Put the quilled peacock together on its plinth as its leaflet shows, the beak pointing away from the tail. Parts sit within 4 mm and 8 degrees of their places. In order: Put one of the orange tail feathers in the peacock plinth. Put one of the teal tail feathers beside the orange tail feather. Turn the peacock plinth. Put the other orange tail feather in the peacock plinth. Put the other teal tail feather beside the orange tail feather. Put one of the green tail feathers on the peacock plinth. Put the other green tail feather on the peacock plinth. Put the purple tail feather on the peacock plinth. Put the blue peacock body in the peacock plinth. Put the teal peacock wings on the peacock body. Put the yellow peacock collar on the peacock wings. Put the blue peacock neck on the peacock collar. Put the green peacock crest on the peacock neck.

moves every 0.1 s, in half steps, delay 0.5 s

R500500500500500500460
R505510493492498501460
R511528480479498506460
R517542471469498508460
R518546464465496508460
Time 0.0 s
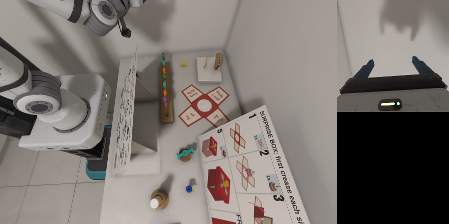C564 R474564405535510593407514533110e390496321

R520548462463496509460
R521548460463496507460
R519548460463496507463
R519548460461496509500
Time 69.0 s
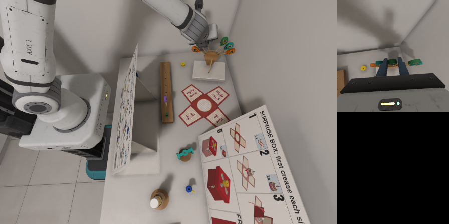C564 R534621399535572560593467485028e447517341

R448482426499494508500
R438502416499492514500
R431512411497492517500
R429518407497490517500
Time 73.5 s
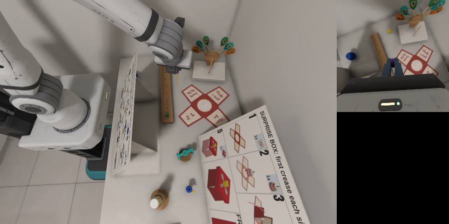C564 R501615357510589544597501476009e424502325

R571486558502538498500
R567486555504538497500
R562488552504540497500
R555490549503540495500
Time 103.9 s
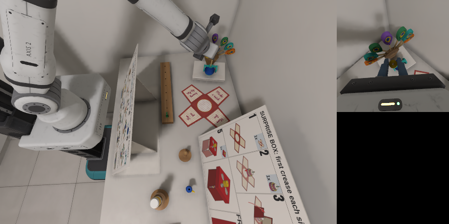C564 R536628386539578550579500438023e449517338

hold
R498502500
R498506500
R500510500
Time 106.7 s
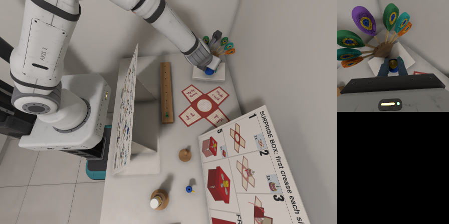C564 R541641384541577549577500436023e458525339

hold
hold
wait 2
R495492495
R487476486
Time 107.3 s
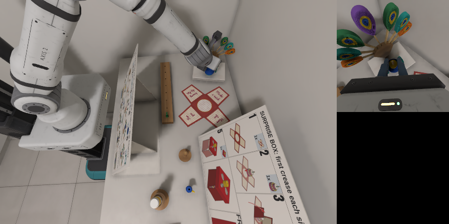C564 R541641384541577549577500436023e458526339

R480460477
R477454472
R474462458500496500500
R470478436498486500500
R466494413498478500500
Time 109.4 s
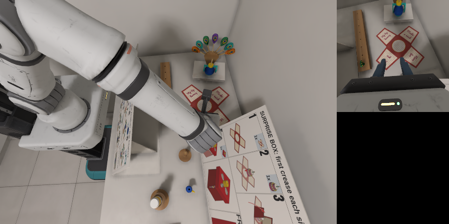C564 R519636315507579560599499490040e453522300

R481514392498468500500
R479514392498468500500
R481516396496468501500
R483514404496470501500
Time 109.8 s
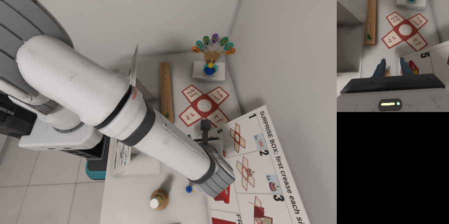C564 R516637295496580559600499508040e455528288

R485514415496474501500
R489510437498480500500
R495506470
R499502494498496500500
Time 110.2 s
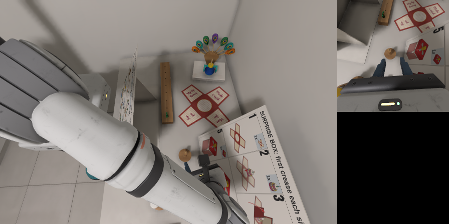C564 R511640270482581555595499533040e458537277

hold
hold
R498506502495494497500
R495514505488488492500
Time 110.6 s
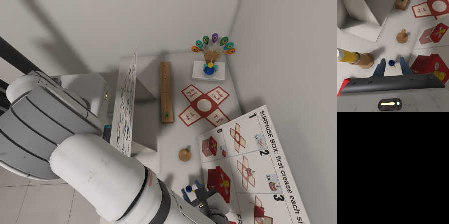C564 R508643253472582550588500548040e460546270

R494524509484484489500
R494532509484484489500
R497536505491488494500
R498534500495496497478
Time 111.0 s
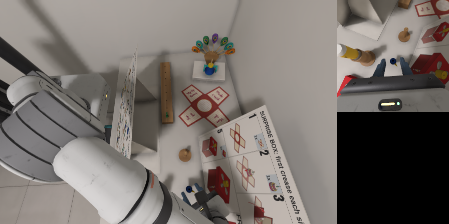C564 R508643251471582548586501551040e460547270

R500524500
R500510500
R500502500
hold
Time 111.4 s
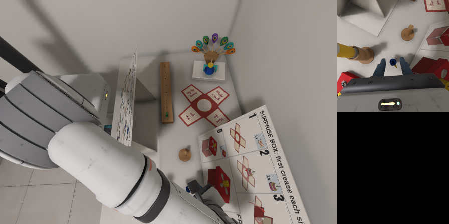C564 R507648253472588538580500560040e459543273

hold
hold
hold
R501478506
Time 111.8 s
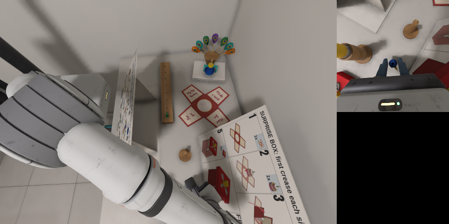C564 R506653253473589535579500561028e460544273

R503456516500504500500
R506446548500516500500
R510450579500528500500
R516454599500532500500
R518456602500534500500
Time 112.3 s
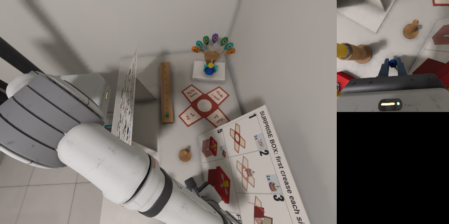C564 R506653253473589535579500561020e460544273

R520460602500534500500
R523464604502534500500
R523470608502532500500
R525474607502532500500
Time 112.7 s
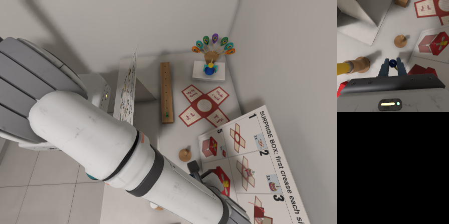C564 R508643264478590538587500550020e457536279

R527476607500530500500
R529478605500530500500
R529480605502530500500
R529482607502530500500
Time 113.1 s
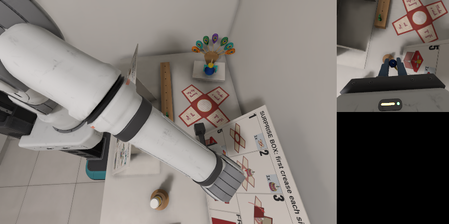C564 R512636283486590542595500530020e453525290

R529482607500528500500
R529484607500528500500
R531482604502530498500
R529484605502530500500
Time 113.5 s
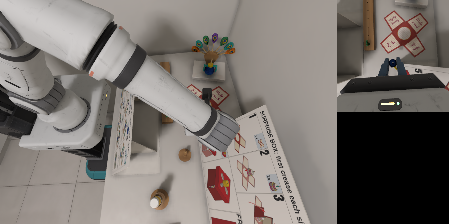C564 R518630308497590543600501506020e450519302

R529482605502528500500
R533482606500528500500
R533480604500530500500
R533482604500530500500
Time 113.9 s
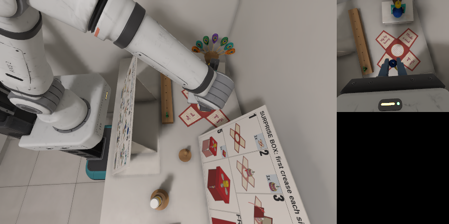C564 R524627330506590543599501485020e448516312

R534480602502530498500
R534482598502528498500
R530490588500524500500
R525500575500518500500
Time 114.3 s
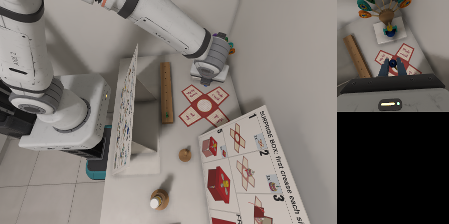C564 R531624352515590540594501465020e447514323

R518512556502510500500
R511516539
R505512519
R501504506500500500500
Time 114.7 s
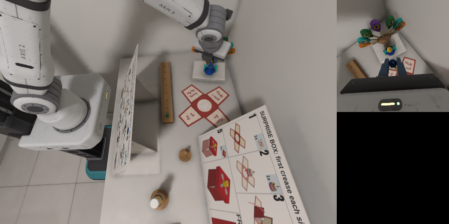C564 R537620373523590536584500446020e447515333

hold
hold
hold
R500502500
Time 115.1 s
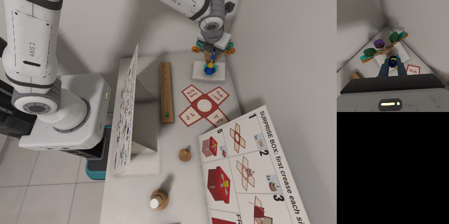C564 R541623383525590535581500441020e450519339

R500504498500500498500
R500508500
R500510500
R498512500
R498512500
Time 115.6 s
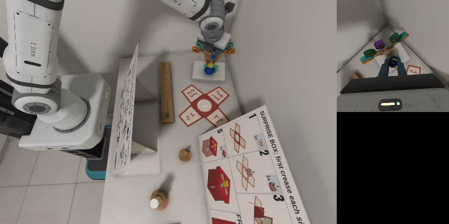C564 R541623383525590535581500441020e451519340

R500512500
R500512500
R500512500
R500512500
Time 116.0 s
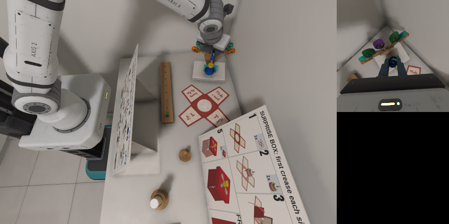C564 R541624383526590535581499441020e451519340

R500512500
R500512500
R500510500
R500510500
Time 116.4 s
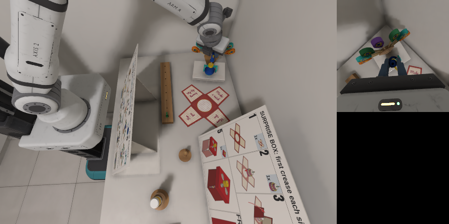C564 R541627383526590535581500441020e452520340

R500512500
R500512498
R500512498
R498512500
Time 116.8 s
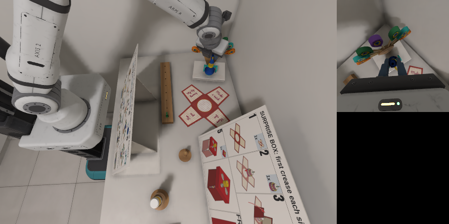C564 R541630383526590535581499441020e453521341

hold
hold
hold
R498500498500500500516
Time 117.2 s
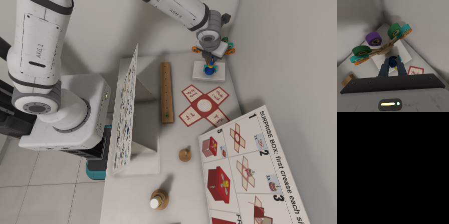C564 R541632383526590535581500441020e454522341

hold
hold
hold
hold
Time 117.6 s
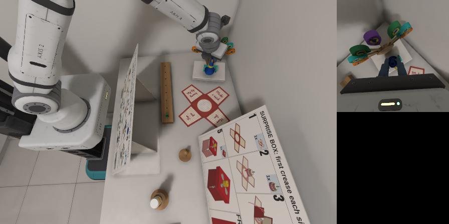C564 R541633383526590535581499441020e455523341

R497484494
R492466489
R485454482500498500500
R480458477498492500500
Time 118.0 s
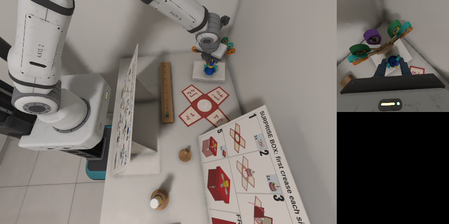C564 R541634383526590535581499441036e455523341

R477474472496482501500
R472494470494472499500
R468510469492464499500
R468514469491460497509
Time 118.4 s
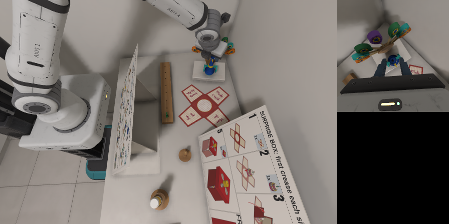C564 R540629382526590535581499441036e453521340

R468514467492460499500
R466514467492462499500
R468514469492462499500
R468514467491462497500
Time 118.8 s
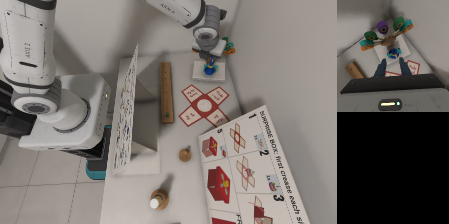C564 R535625377522591536587498451036e449517336

R468514467491460497500
R468514467492462499500
R468514467490462500500
R468514467490462500500
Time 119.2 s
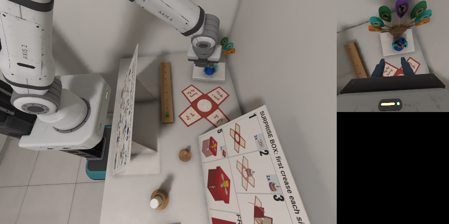C564 R528628370513593536597495477045e448516334

R468514467492460499500
R468514467492462499500
R469514465491462497500
R468512467491462497500
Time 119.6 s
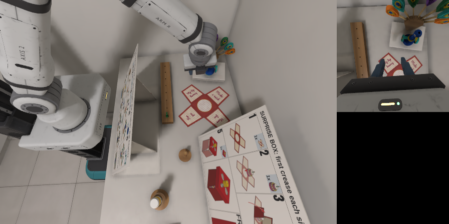C564 R522631363505594533600493505045e448516331

R467512465492460499500
R470514467492460499500
R470514467492462499500
R469514465489462498500
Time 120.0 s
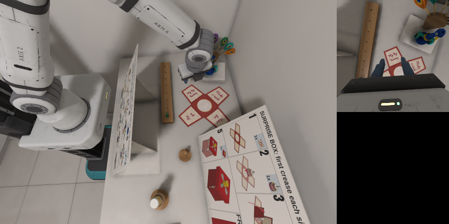C564 R514634356496596527593494536045e448515330

R469514465489462498500
R469514465492462499500
R469512465492462499500
R469512465492462499500
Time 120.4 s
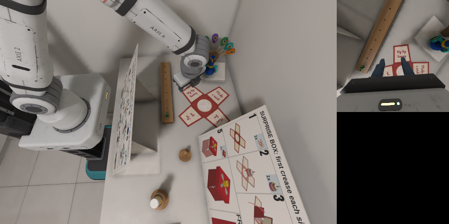C564 R508637349491598520579495561045e447514329

R470512467491462497500
R472514466491462497500
R471514464492460499500
R471514464490460500500
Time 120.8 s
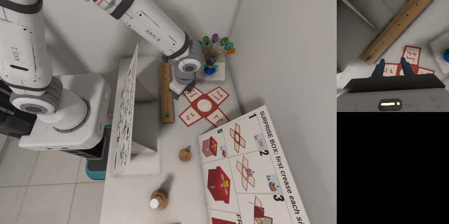C564 R502639342488599512562498579045e445513328

R472512466489462498500
R470512469491462497500
R474510470494466499500
R479510471494470499500
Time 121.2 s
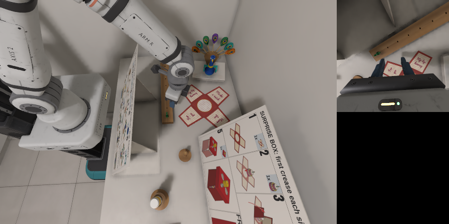C564 R496642335488599503538502593045e444512327

R487506482494480499500
R493502493
hold
hold
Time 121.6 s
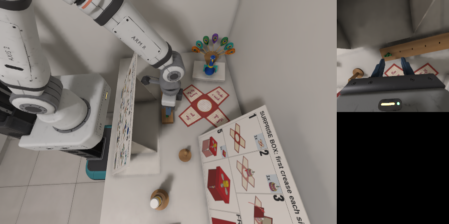C564 R490645327489599492507509599045e442511326

R497518496
R495534495
R497538496
R500528498500500500476
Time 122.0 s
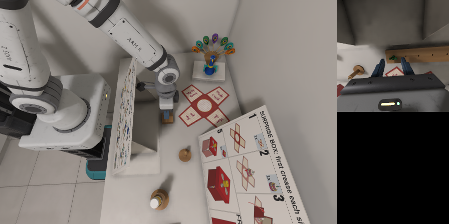C564 R487646324491599488495512599045e441510326

R500516500
R500508500
hold
hold
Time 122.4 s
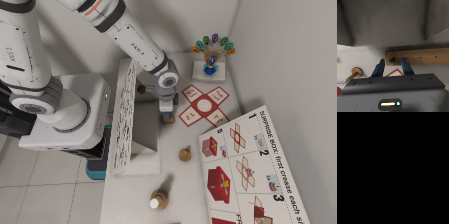C564 R487650323491599488496512599045e443512326

hold
hold
hold
hold
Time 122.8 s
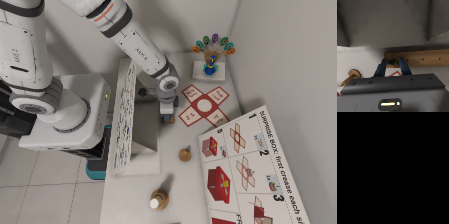C564 R487654323491599488496512599032e446514326

R498476500
R500452502500502500500
R508442511500510500500
R520452523500522500500
R531464535500532502500
R536474540500536500500
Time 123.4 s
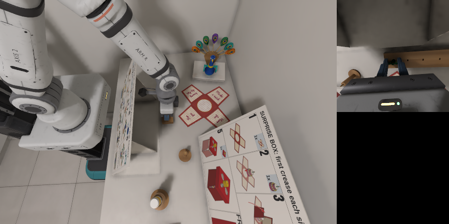C564 R487653323491599488496512599026e447514326

R538478542500538500500
R538480542502540500500
R538480544502540500500
R536480542500540500500
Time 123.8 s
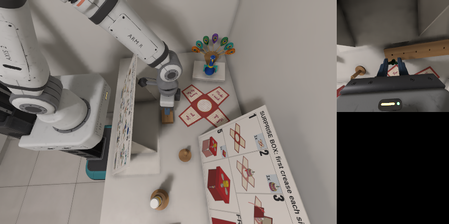C564 R489644326490599489503512599026e440510326

R536480544500538500500
R538480544500538500500
R538478542500540500500
R538478542500540500500
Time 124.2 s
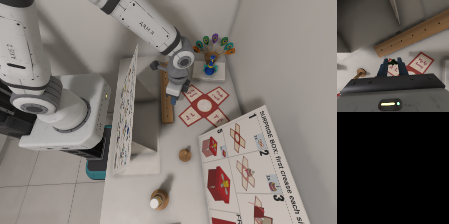C564 R497638335487599492533512594026e442511329

R538480542502540500500
R538480544502538500500
R538478542500538500500
R536478544500540500500
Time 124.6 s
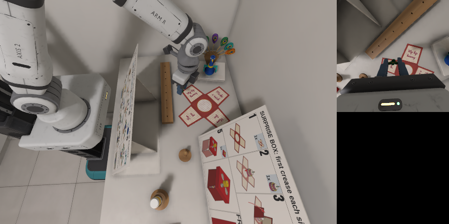C564 R505634344485599496558512581026e445514332

R538480542500540498500
R538480542500540500500
R538480544500538500500
R540478544500538500500
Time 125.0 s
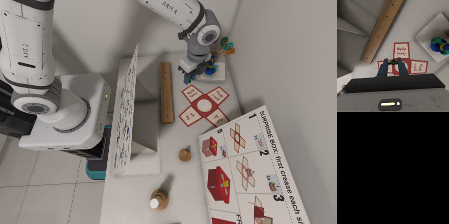C564 R513630353485599500578512561026e448516335

R538480542502540500500
R538478542502540500500
R538480542500538498500
R540480544500538500500
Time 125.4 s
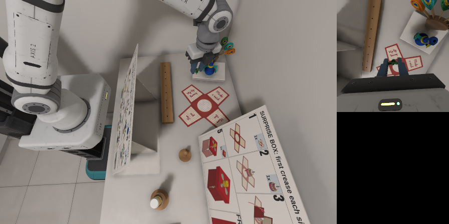C564 R521626362485599504592512536026e451519338

R540488544500534500500
R540496542500530500500
R531508537500518500500
R523516528502508500500
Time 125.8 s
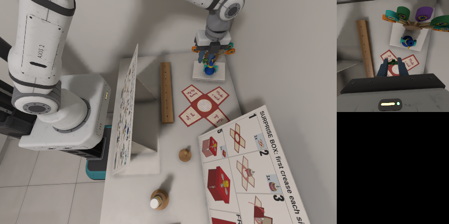C564 R528622370487599507599512512026e455523341

R515514514
hold
R500498500500500498500
hold
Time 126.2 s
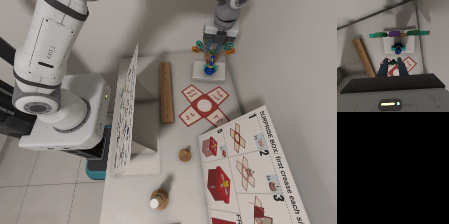C564 R537620380489599509598512485026e460529345

hold
hold
R500502500
R502506502502500502500
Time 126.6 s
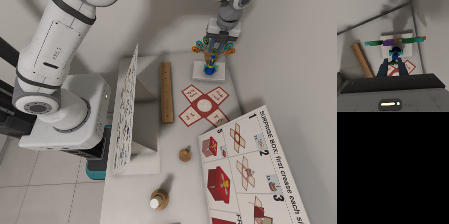C564 R540622383489599510598512484026e463533347

R502510502
R502512500
R500510500
R498510500
R498512500
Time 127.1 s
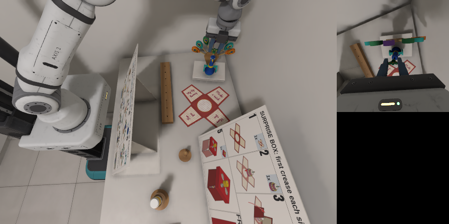C564 R540622383490599510598512484026e462533347

R500512500
R500510500
R500506500
hold
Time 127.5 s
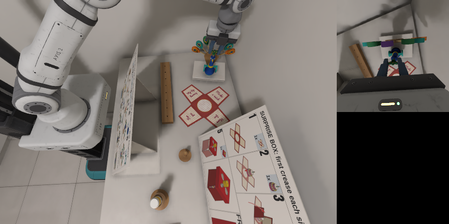C564 R540624383489599511598512484026e464534347

R500500500
hold
R500500500500500500516
hold
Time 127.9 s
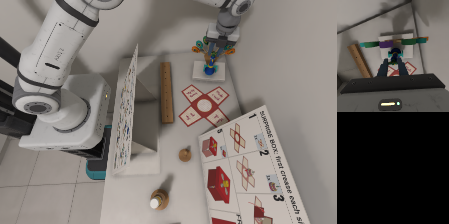C564 R540627383489599511598513484026e464535347

hold
hold
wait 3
R501486494
R501470486
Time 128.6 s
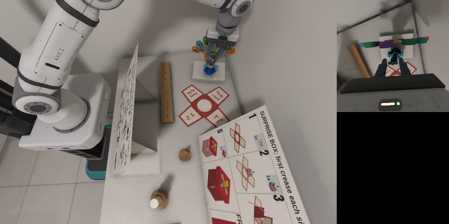C564 R540627383489599511598512484038e464535347

R503458481
R504456479
R507452470
R510448455
R511446445
